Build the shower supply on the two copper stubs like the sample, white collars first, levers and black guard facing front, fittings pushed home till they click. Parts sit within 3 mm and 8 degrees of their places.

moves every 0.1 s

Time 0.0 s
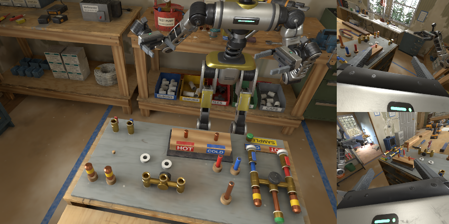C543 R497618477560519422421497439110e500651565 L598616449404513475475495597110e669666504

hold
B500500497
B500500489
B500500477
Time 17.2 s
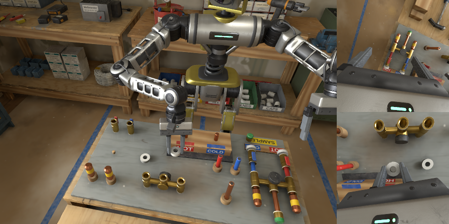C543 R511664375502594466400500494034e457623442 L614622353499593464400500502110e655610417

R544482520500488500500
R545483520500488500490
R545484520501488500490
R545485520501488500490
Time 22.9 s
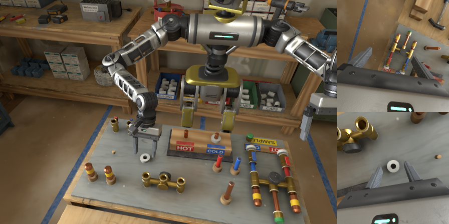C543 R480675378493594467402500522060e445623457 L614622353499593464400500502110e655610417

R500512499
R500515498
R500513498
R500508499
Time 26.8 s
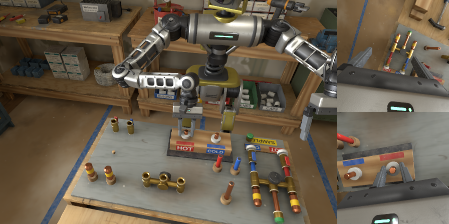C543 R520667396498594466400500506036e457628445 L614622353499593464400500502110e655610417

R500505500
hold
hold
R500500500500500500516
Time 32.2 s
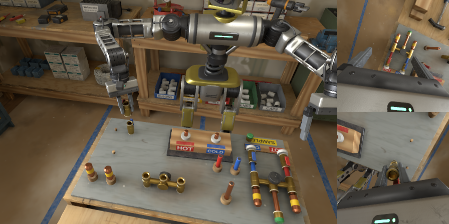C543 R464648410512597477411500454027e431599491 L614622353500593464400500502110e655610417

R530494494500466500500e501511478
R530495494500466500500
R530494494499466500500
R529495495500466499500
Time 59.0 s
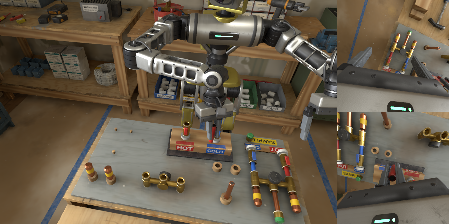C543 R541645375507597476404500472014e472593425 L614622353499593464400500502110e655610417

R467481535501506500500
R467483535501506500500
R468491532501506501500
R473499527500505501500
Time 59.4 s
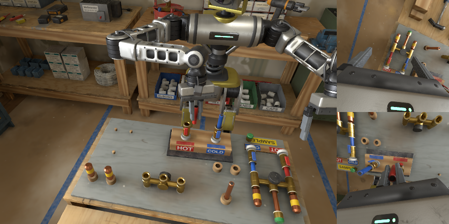C543 R525637391504597476402500482014e457590435 L614622353499593464400500502110e655610417

R484508517501503500500
R494513506
R499510500
hold
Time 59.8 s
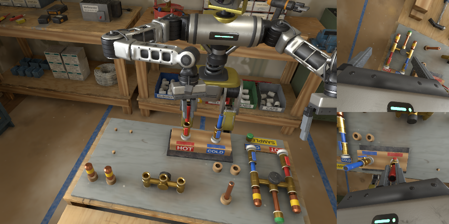C543 R520641396504597477401500484014e453592439 L614622353499593464400500502110e655610417

hold
hold
R500504501
R500509501
R500514501
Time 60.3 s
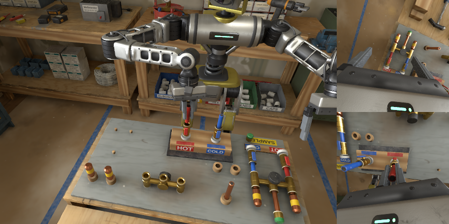C543 R520643396504597477401500484014e453593439 L614622353499593464400500502110e655610417

R500518500
R500519500
R500518500
R501516499
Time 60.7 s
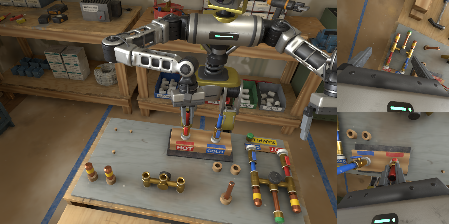C543 R521649396504597476401500485014e453596439 L614622353499593464400500502110e655610417

R501519499500500500500
R500520499
hold
R500521499
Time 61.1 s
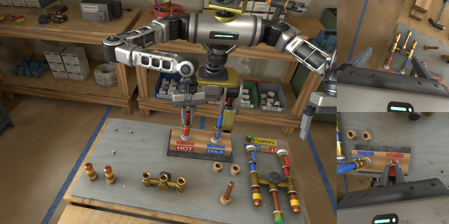C543 R521649396504597475401500485014e453596439 L614622354499593464400500502110e655610417

hold
R500519499
R500513500
R500506501e499498500
R500502501
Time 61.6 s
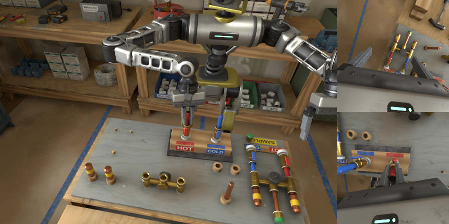C543 R521649396504597476401500485014e453596439 L614622353499593464400500502110e655610417

R501499501
hold
R501498501
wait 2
R500498501500500500534
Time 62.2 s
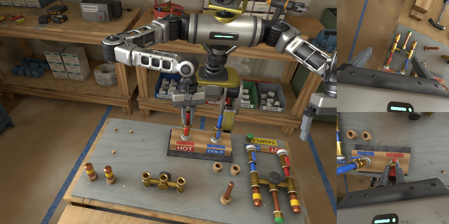C543 R521649396504597476401500485014e453595439 L614622353499593464400500502110e655610417

hold
hold
hold
hold
hold
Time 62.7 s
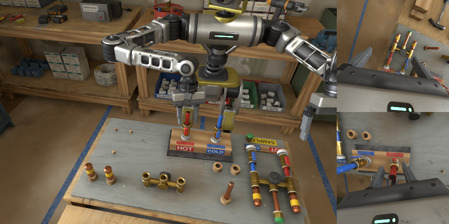C543 R521649396504597476401500485048e453595439 L614622353499593464400500502110e655610417

R500497500
R500491501
R497486495500501500500
R491484484499503500500
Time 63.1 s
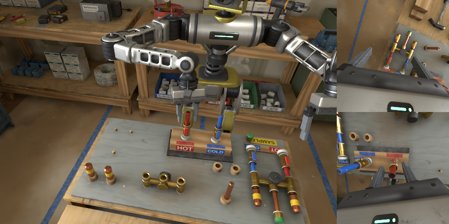C543 R520644394503597476401500486048e453594439 L614622353499593464400500502110e655610417

R485490471498506500500
R481503461497508499500
R480512456496509499500
R479515455496509500500
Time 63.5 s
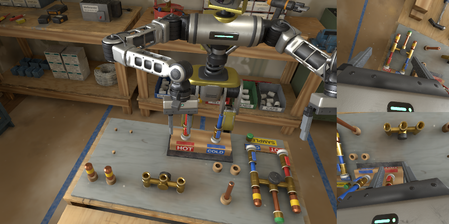C543 R511646377501596471400500498048e453595438 L614622353500593464400500502110e655610417

R479515455496509501500
R479515454496509501500
R480519456496509500500e514507488
R482526459497508500500
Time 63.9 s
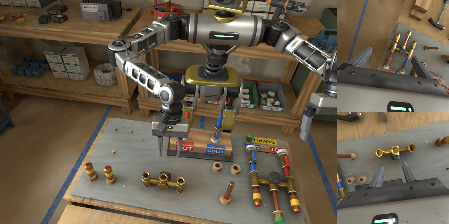C543 R502653358496594467401500512048e459598433 L614622353500593464400500502110e655610417

R486532466497506500500
R491537475
R494534484499502501500
R498525492499501501500
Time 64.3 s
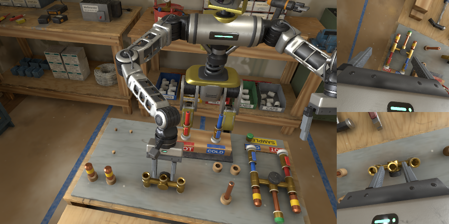C543 R498668348494594465401500517048e465605429 L614622353500593464400500502110e655610417

R500514497
R500506499
hold
hold
hold
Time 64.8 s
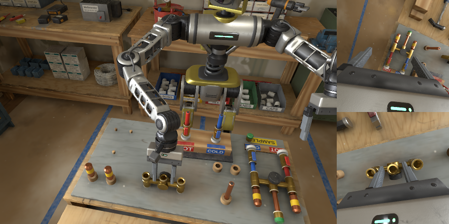C543 R498670348494593465401500516048e466607429 L614622353499593464400500502110e655610417

R500500500500500500460
R500500500500500500460
R500500500500500500463
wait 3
R500496500
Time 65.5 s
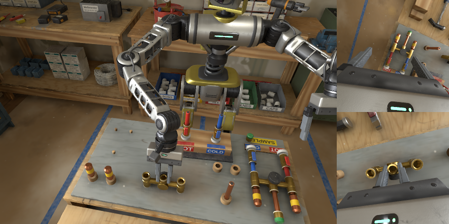C543 R498670348494593465401500516025e466607429 L614622353499593464400500502110e655610417

R500489500
R500476500
R501464500
R502454501500498500500
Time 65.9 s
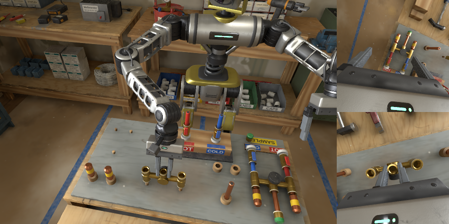C543 R499659348494593465401500516025e465603429 L614622353499593464400500502110e655610417

R503448503500494500500
R506445506500487500500
R510446510500480500500
R513451513500473500500
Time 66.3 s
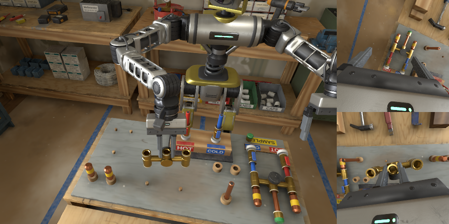C543 R502636351502594465400500492025e462593431 L614622353499593464400500502110e655610417

R516459516500468500500
R517468517500466499500
R517475518500465499500
R516480518499465500500
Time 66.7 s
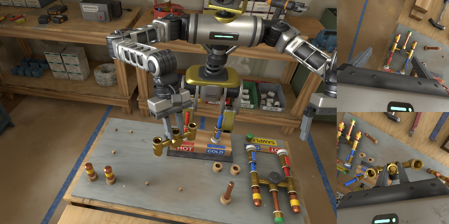C543 R509623359520593471417500444025e459589433 L614622353499593464400500502110e655610417

R516483518499465500500
R516486519500465500500e501495500
R516489519500465500500
R516491519500465500500
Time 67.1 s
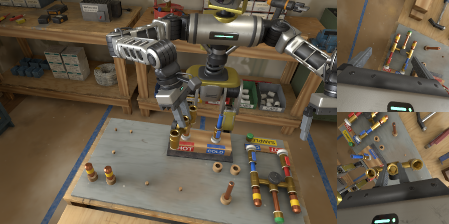C543 R516618367533593485458500409025e459588433 L614622353499593464400500502110e655610417

R515492519500465500500
R514493520500465500500
R514494520500465500500
R513494520500465500500
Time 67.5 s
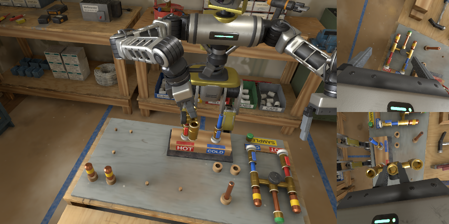C543 R522616376536593504510500400025e463588430 L614622353500593464400500502110e655610417

R513494520500465500500
R513494519500465500500
R513494519500465500500e514491494
R513494519499465500500e513483496
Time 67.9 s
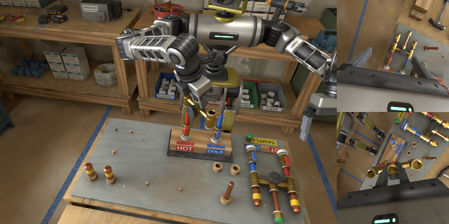C543 R528614384529593522559500419025e470586427 L614622353500593464400500502110e655610417

R511494519499465500500e513478497
R511495519500465500500e514475499
R511497518500465500500e516476499
R511504517500467500500e515483498
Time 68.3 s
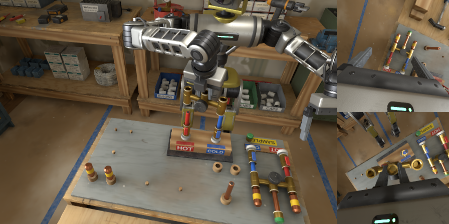C543 R533613392514593533592500461025e476577426 L614622353500593464400500502110e655610417

R510513516500469500500e513489498
R506519512500476500500e509497497
R503518505500488500500e503503498
R501513501
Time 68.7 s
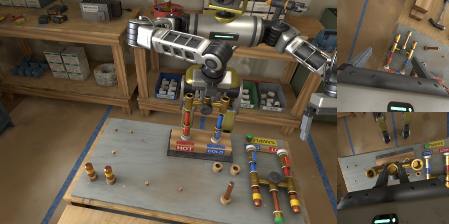C543 R535621396504593535599500488025e479575425 L614622353499593464400500502110e655610417

hold
R500499500500500500500
R500498500
hold
R500501500
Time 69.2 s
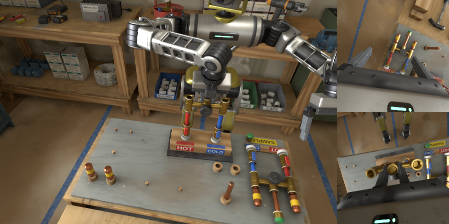C543 R535622396504593535599500488025e479576425 L614622353499593464400500502110e655610417

R500504501
R500509501
R499514501
R499516501
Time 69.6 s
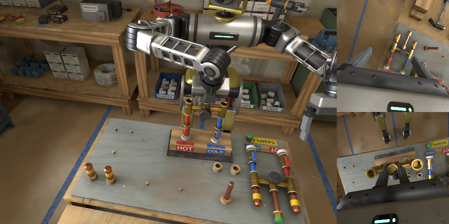C543 R535627397504593535599500488025e478578424 L614622353499593464400500502110e655610417

R499516501
R500516501
R500518502
R500521502
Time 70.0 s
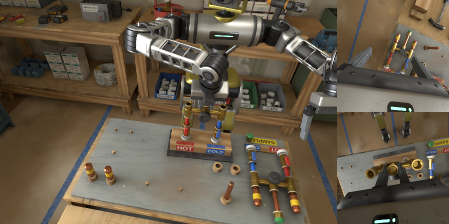C543 R535630397505594534599499488026e477580424 L614622353499593464400500502110e655610417

R500520502
hold
hold
R500510502
R500503501
